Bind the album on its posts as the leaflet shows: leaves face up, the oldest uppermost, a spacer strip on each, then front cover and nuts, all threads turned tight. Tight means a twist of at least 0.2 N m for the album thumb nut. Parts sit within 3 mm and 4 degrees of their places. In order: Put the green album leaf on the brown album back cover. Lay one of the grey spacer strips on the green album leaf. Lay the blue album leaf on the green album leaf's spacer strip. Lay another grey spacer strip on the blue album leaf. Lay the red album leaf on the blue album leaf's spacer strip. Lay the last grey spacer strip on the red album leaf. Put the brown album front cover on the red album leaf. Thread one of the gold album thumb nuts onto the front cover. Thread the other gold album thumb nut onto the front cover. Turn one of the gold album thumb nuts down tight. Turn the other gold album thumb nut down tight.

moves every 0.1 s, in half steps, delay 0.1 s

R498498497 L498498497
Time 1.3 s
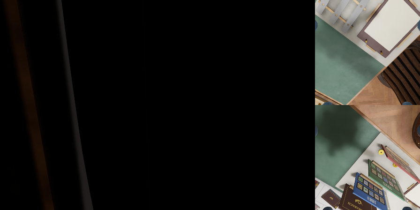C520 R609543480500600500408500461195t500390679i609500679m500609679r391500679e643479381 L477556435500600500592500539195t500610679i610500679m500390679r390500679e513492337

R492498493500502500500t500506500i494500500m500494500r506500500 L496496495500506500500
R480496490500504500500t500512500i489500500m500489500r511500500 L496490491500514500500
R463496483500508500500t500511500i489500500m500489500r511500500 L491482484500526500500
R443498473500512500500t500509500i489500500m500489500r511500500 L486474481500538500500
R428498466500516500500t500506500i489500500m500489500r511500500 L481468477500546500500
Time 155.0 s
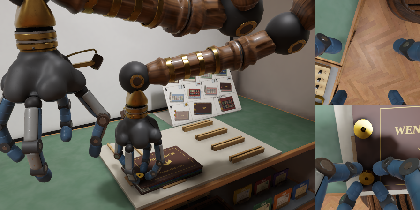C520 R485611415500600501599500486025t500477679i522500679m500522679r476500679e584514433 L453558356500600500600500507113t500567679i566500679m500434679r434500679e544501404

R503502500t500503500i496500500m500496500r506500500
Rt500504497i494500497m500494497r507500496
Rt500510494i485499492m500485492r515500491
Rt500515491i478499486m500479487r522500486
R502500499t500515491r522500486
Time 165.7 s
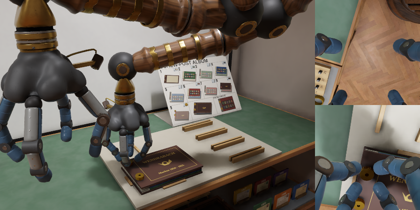C520 R475608433500600500600500494034t500473679i527500678m501527679r473500679e574506436 L453558356500600500600500507113t500567679i566500679m500434679r434500679e544501404

R503514498t500505500i496500500m499495500r505500500
R503510498t500505500r505500500
R503506500500502500500t500505500i496500500m500495500r506500500
Rt500504500i496500500m500496500
Rt500501500i496500500
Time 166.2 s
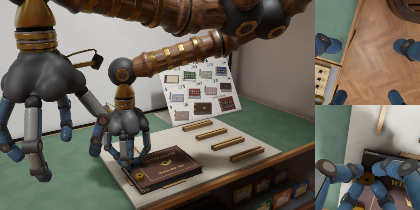C520 R475611433501600500600499494022t500479679i523500679m500521679r479500680e573506435 L453558356500600500600500507113t500567679i566500679m500434679r434500679e544501404

Rt500503498i497500498m500495497r505500497
Rt500508495i490500494m500487493r514500492
Rt500509495i490500494m500487493
R502496499501508502500t500509495i489501494m500487493r514499492
R502496499501542502500t500510495i488501494m500486492r515499492
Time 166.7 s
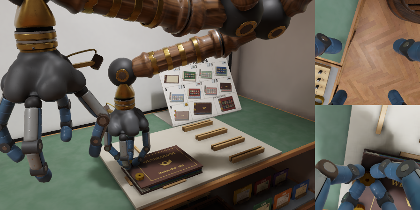C520 R475611433500600500600500491019t500480678i520500677m500519678r481500678e574506435 L453558356501600500600499507113t500567679i566500679m500434679r434500679e544501404

R503498500500580500500m500485492
R502498499500596500500t500512494i486500492m500483490r518500490
R502498499500598500500t500513493i484500491m500481489r520500488
R502498499500600500500t500514492i482499489m500479487r522500487e502508486
R504498499501600502500
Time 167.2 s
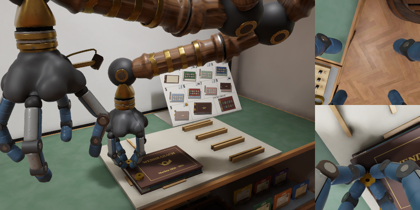C520 R475611433500600499558499419018t500481678i519500677m500519678r481500678e575510430 L453558356500600500600500507113t500567679i566500679m500434679r434500679e544501404

R503498500501598502500
R502498499500598500500i483499490
R502498499502600499500
R503498500502600499500
R503498500500598500500
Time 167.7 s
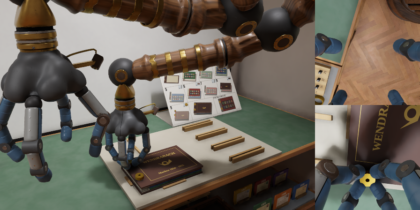C520 R475611433500600500459500409018t500481678i519500677m500519678r482500678e575514425 L453558356500600500600500507113t500567679i566500679m500434679r434500679e544501404

R503498500500598500500
R504498499500598500500
R504498499500600500500
R503498498500600500500e496502488
R503498498500598500500
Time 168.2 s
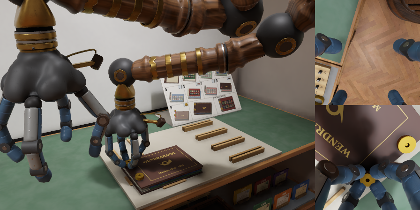C520 R475611433500600500404500471018t500481678i519500677m500519678r482500678e576516420 L453558356500600500600500507113t500567679i566500679m500434679r434500679e544501404

R504498499500598500500
R504498499500600500500
R503498498502600499500
R503498498502598499500
R504498499500598500500
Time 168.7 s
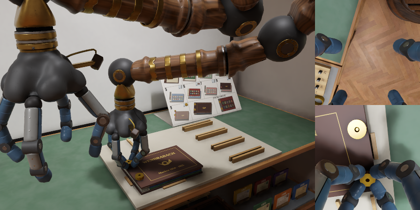C520 R475612433501600500426500567018t500481678i519500677m500519678r482500678e575518415 L453558356500600500600500507113t500567679i566500679m500434679r434500679e544501404

R504498499501598502500
R503498498501598502500
R503498498500600500500
R502498499500600500500
R502498499500598500500
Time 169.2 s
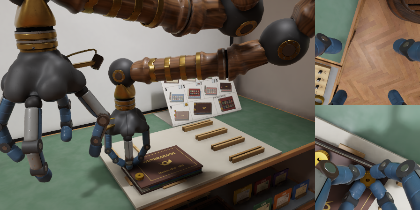C520 R475612433500600500502500600018t500481678i519500677m500518678r482500678e574519410 L453558356500600500600500507113t500567679i566500679m500434679r434500679e544501404

R503498498501598502500e497502492
R503498498501600502500
R502498499500596500500t500508496i490500495m499488494r512500494
R502498499500590500500t500501500i499500500m500499500r501500500
R502498499500582500500t500499500i501500500m500501500r499500500e497498502
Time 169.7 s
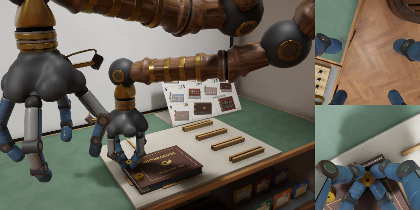C520 R475612433500600499581500559019t500481678i520500677m500519678r481500678e574520407 L453558356500600500600500507113t500567679i566500679m500434679r434500679e544501404

R503496500502554499500t500498500i501500500m500501500r499500500
R503494500t500498499i501500499m499501499r498499499
R502494499501472502500t500498499i502500499m500502499r498500499
R502494499500428503500t500495500i506501500m500505500r494500500
R503496500500406500500i506500501m500506500
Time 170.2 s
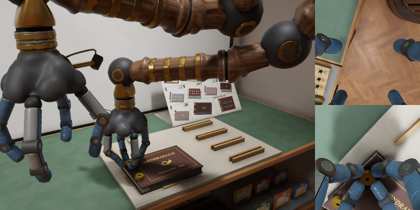C520 R475611433500600500580500561026t500477678i523499677m500522678r478500678e575520408 L453558356501600500600499507113t500567679i566500679m500434679r434500679e544501404

R503498500500402500500i504500502m500505501r495500501
R503498500500402500500e498490524
R503498500500402500500i500500501
R503498500500402500500
R503498498497402500500
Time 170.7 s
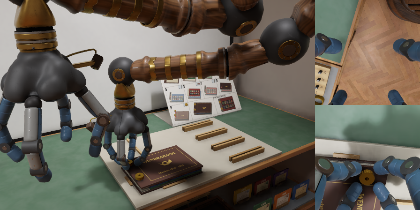C520 R475611433500600501498499600034t500473678i527500679m500527678r473500679e575519413 L453558356501600500600499507113t500567679i566500679m500434679r434500679e544501404

R503498498497404500500
R503498500500404500500
R503498500500402500500
R502496499500402500500
R503498500500402500500
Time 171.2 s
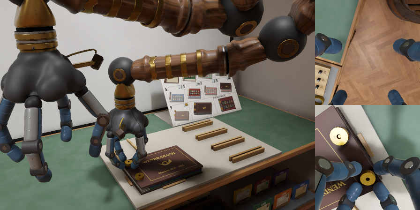C520 R475611433500600500419500558034t500473678i527500679m500527678r473500679e576518417 L453558356500600500600500507113t500567679i566500679m500434679r434500679e544501404

R503498500498402501500e497488527
R503498500500400500500
R503498500500398500500
R503498498500398500500
R502498499500398500500
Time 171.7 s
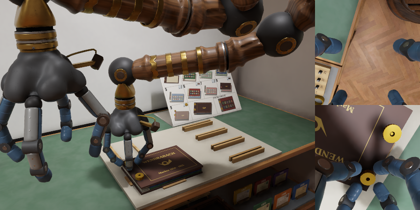C520 R475611433500600501410500457034t500473678i527500679m500527678r473500679e576515422 L453558356500600500600500507113t500567679i566500679m500434679r434500679e544501404

R503496500500398500500
R503498500499398498500
R503498498499398498500e491482524
R502496499500398500500
R502498499498398501500
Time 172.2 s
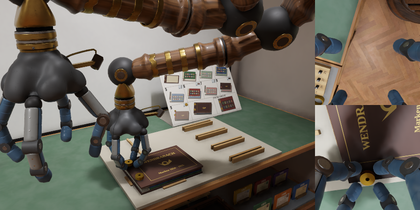C520 R475611433500600501476501403034t500473678i527500679m500527678r473500679e575512428 L453558356500600500600500507113t500567679i566500679m500434679r434500679e544501404

R503498500498398501500
R504498499500398500500
R502498499500398500500
R501496502500400500500e488476521
R503498500500400500500t500501500i498500500m500499500r502500500
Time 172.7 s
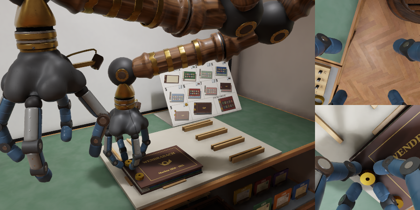C520 R475611433500600500566500425034t500473678i527500679m500527678r473500679e574508433 L453558356500600500600500507113t500567679i566500679m500434679r434500679e544501404

R502498499498400501500t500504500i495500500m500496500r505500500
R503500498498402501500
R503498500500432500500t500504500i495500500m500496500r505500500
R504498499500472500500t500504500i495500500m500495500r505500500
Rt500504500
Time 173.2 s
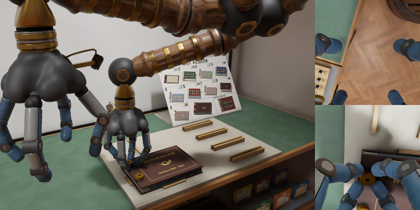C520 R475611433500600500599500485024t500478678i521500679m500523679r479500679e573505437 L453558356500600500600500507113t500567679i566500679m500434679r434500679e544501404

Rt500502499i495500498m500496498r505500498
Rt500507496i488500493m500489494r513500493
Rt500512493i480500488m500482489r520500488
R502498499500502500500t500513493i480500488m500482490r521500488
R502498499500532500500t500513492i479501487m500482489r521500487
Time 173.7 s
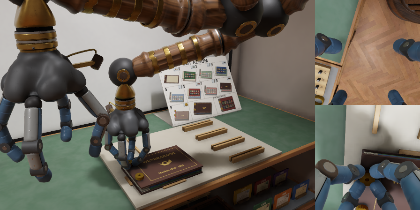C520 R475611433500600500598500481018t500481677i519499678m501518677r482501678e573505437 L453558356500600500600500507113t500567679i566500679m500434679r434500679e544501404

R502498499500572500500r521499487
R502498499500592500500m499481489
R502498499500598500500t500512493e501510487
R502498499500600500500
R503498500500600500500
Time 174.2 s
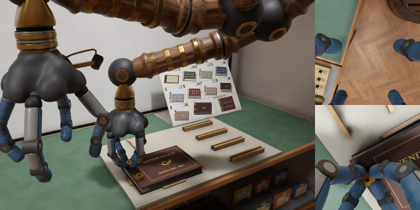C520 R475611433500600499556499417017t500482677i518500678m501518677r482501678e574508433 L453558356500600500600500507113t500567679i566500679m500434679r434500679e544501404

R502498499501598502500
R502500499503598500500
R503498500500600500500
R503498500500600500500
R503500500500598500500
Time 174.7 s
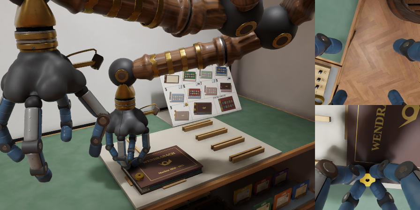C520 R475611433500600500456500410017t500482677i519500678m501518677r482501678e575513427 L453558356500600500600500507113t500567679i566500679m500434679r434500679e544501404

R503498500500598500500e495502486
R502498499502598499500
R503500500502600499500
R503498500501600502500
R503498500501598502500
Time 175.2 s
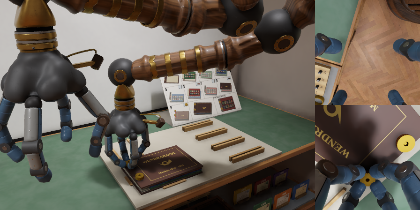C520 R475612433500600500404500474017t500482677i519500678m501518677r482501678e575515422 L453558356500600500600499507113t500567679i566500679m500434679r434500679e544501404

R503498500500598500500
R503498500500600500500
R503498500500600500500
R503498500500598500500i478501487m498482490r521498488
R504498499502598499500
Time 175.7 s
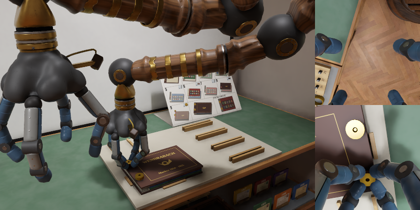C520 R475612433500600499422501563017t500481677i519499678m501518677r482501678e575517417 L453558356500600500600500507113t500567679i566500679m500434679r434500679e544501404

R504498499502598499500e497504490
R504500499501600502500
R504498499501600502500
R504498499500598500500
R503500498500598500500
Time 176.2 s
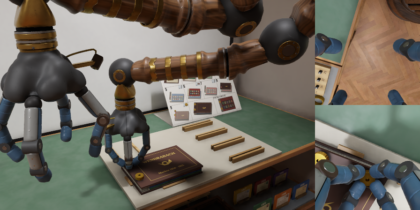C520 R475612433500600500515500599017t500481677i518499678m500518677r482500678e575519412 L453558356500600500600500507113t500567679i566500679m500434679r434500679e544501404

R503500498500600500500
R503498498500600500500
R503498498502598499500t500509495i485500491m499488493r515499491
R503500498502598499500t500503499i495500498m500496498r505500498
R502498499501594502500t500499500i501500500m500501500r499500500e495498494
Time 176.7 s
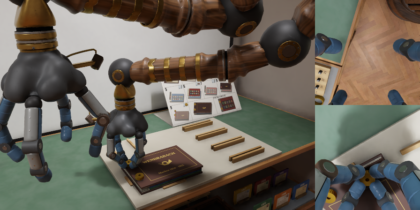C520 R475612433500600500584500554018t500481677i519499678m500518677r481500678e574520408 L453558356500600500600500507113t500567679i566500679m500434679r434500679e544501404

R502496499501562502500t500499500i501500500m500501500r499500500
R503492500500518500500t500498500i502500500m500502500r498499500
R502492499500466500500t500498499i502501499r498499499
R500494500500422500500t500496499i504501499m500504499r496500499
R502498499500404500500t500497500i503500500m500503500
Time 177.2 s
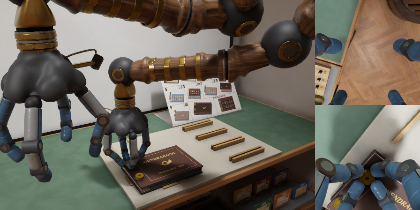C520 R475611433500600500578500563026t500476677i523500677m501522677r478500678e574520408 L453558356500600500600500507113t500567679i566500679m500434679r434500679e544501404

R503498500500400500500t500499500r498500500
R504498499500400500500t500500501i502500501m500502501r497500501
R503496500498402501500t500499501i503500501m499503501r497500501
R502498499498402501500t500498501
R503498500500400500500m499503501
